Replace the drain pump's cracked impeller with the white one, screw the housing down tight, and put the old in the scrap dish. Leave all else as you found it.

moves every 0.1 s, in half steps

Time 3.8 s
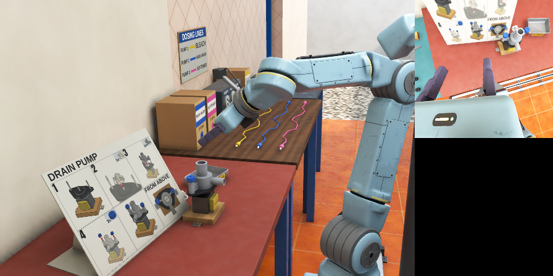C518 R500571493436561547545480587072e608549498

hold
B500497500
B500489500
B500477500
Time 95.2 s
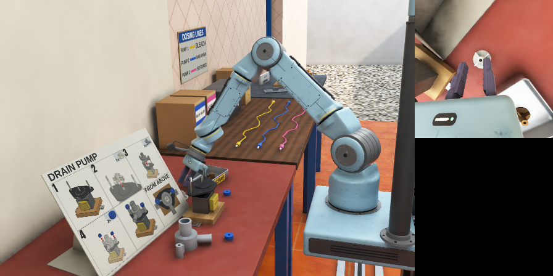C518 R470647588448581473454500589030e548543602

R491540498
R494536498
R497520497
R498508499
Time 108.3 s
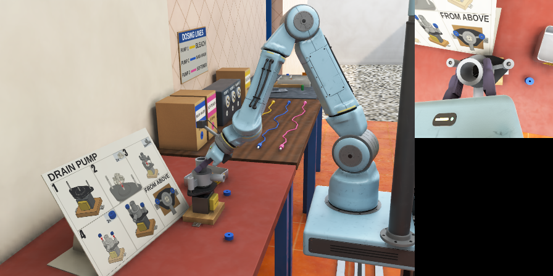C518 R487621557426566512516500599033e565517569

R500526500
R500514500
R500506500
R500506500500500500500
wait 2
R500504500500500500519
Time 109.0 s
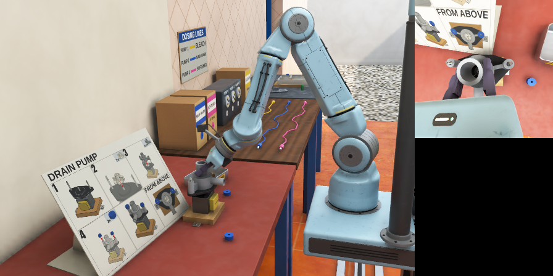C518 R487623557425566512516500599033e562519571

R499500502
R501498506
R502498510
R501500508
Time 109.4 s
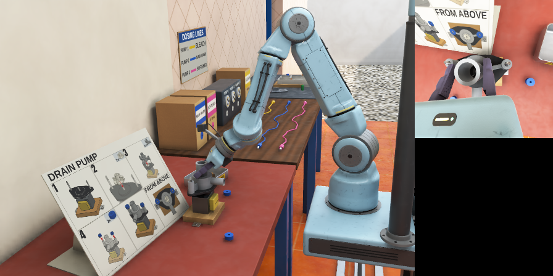C518 R487623559425566512516500599052e563519571

hold
hold
hold
R514476499
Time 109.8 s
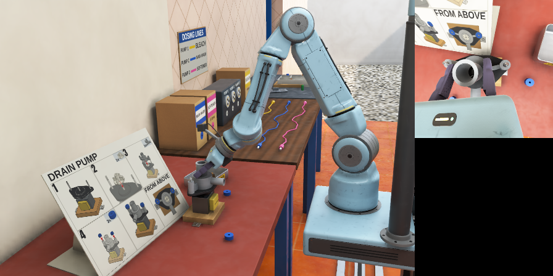C518 R487623559425566512516500599052e562519572

R529452493
R544452482499500492500
R547470472497500482500
R540494461497500479500
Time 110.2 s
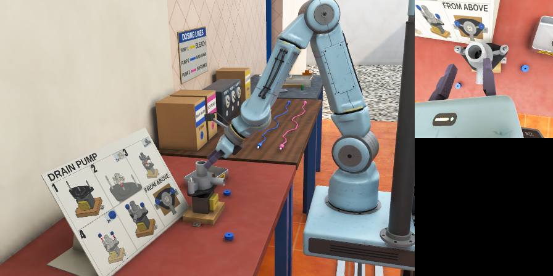C518 R495615556430570511516500599052e577512562

R533516457495500478500
R527526458495500475500
R527528455496500476500
R523530454495500478500
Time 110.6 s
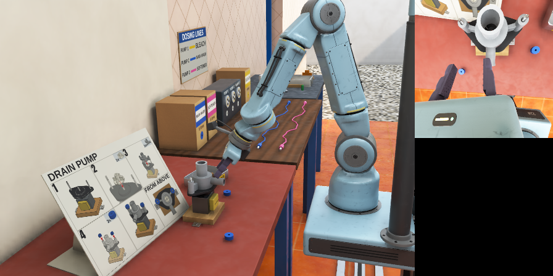C518 R503620545445583509515500599052e578511555

R517536457496500476500
R517534457496500476500e461512509
R516544446495500472500e442522522
R512560435492502462500e415536521
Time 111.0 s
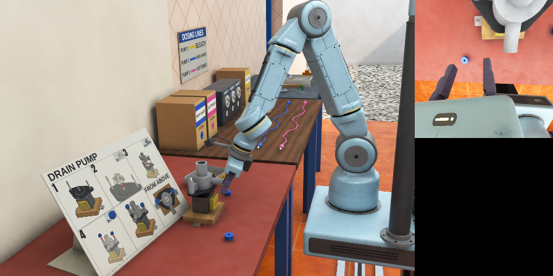C518 R506627536459591507516500599052e569514556

R510574425492500457500e392552517
R506578427492500457500e380566520
R502576444494500461500
R499570463493500468500
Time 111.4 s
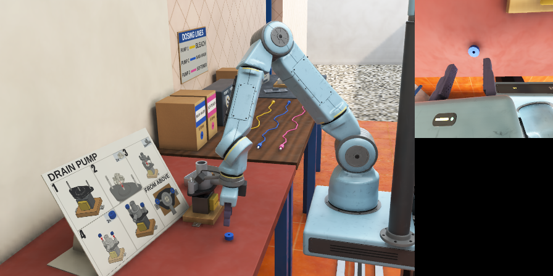C518 R508646520493600502516499599052e544528560

R501548480494500479500
R499520494
hold
R502500501500500500500
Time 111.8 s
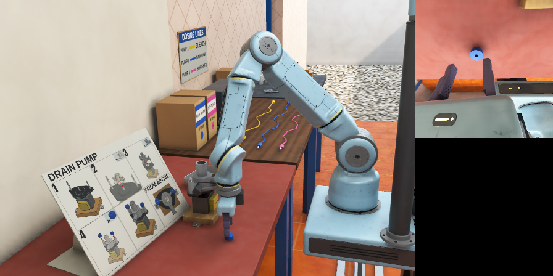C518 R508650518500600500516500599052e536535561

hold
R500510500500500500484
R500528500
R500540500
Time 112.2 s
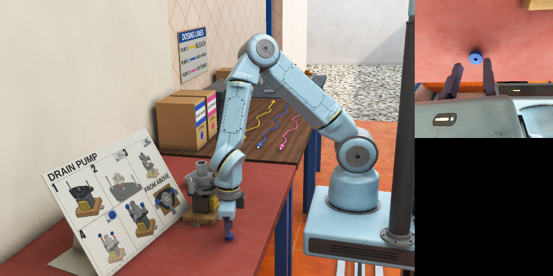C518 R508654518500600500516500599036e534537561

R500538500
R500526500
hold
hold
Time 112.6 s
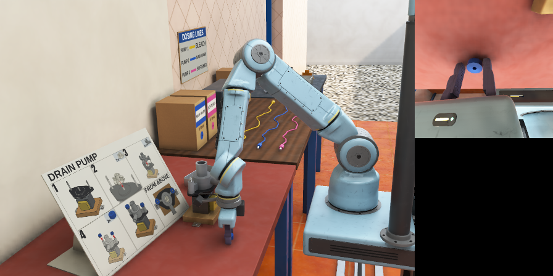C518 R508659518500600500516500599036e531540558

hold
R498500496500500500464
R498500493
R499500494
hold
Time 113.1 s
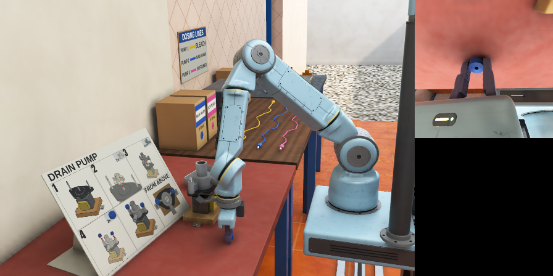C518 R508659517500600500516500599024e531540558

hold
hold
hold
R496466502500502500500
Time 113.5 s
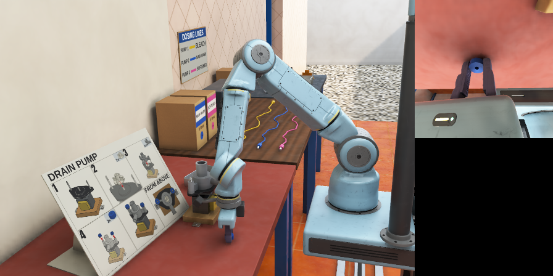C518 R508659517500600500516500599023e531540558

R489430504500504500500
R479412513500506500500
R465410523501508498500
R458412535501508498500
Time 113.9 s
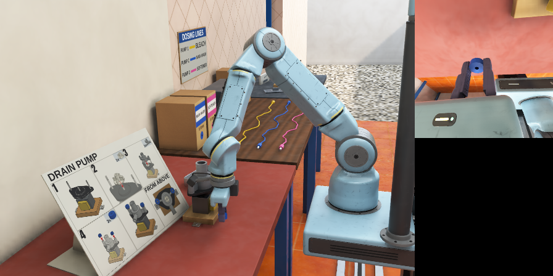C518 R504644519499600500519500598023e540532565

R453418544500508500500
R448426553500508500500
R446432562500508500500
R447442567500508500500
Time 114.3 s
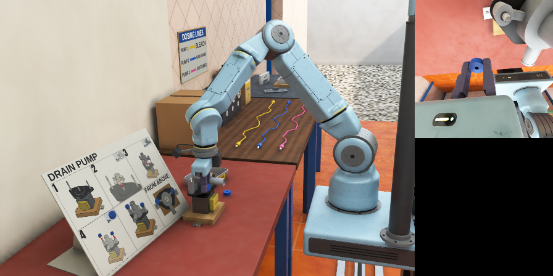C518 R493626529500600500525500597023e547528572

R450454570500508500500
R460482558501506498500
R474506541501504498500
R485510521
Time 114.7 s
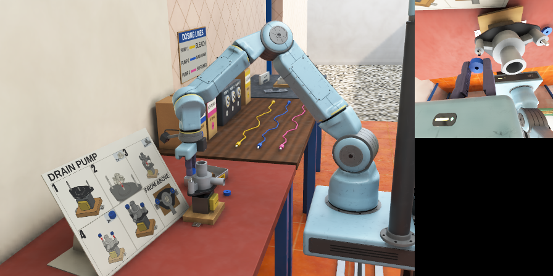C518 R483618543500600500530500595023e547530577

hold
hold
hold
R501506498500498500500
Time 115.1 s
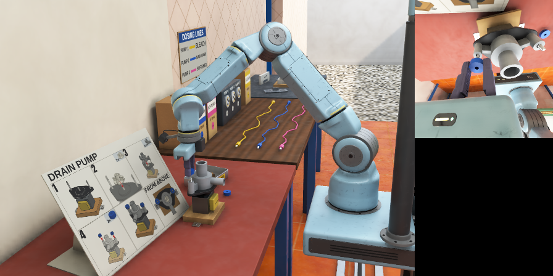C518 R482619544500600500530500595023e547530577

R503510497
R501510498500498500500
R500508500
R500508500
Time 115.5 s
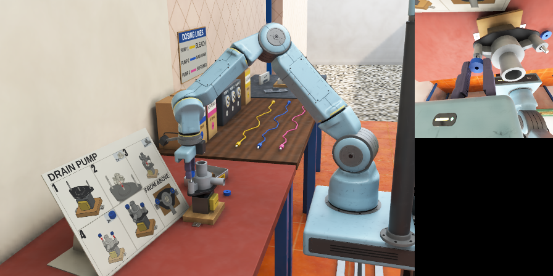C518 R482621544500600500529500596023e546531577

R500506500
R500504500
hold
hold
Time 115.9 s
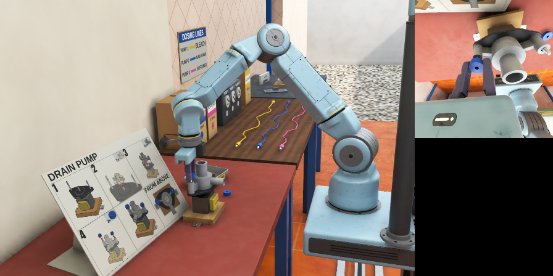C518 R482622544500600500529500596023e546531577

hold
R500506500
R500512500500508500500
R504510498500544500500
R507502495499584502500
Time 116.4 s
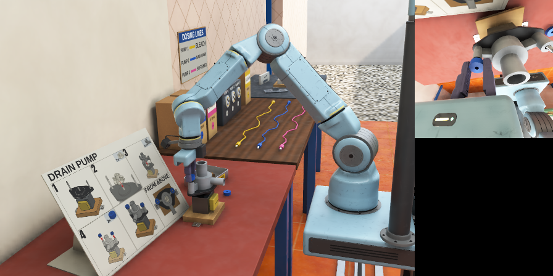C518 R483624544500600500542500591023e545531576

R508502494500602500500
R506502492500606500500
R505502491499604502500
R503502490500604500500
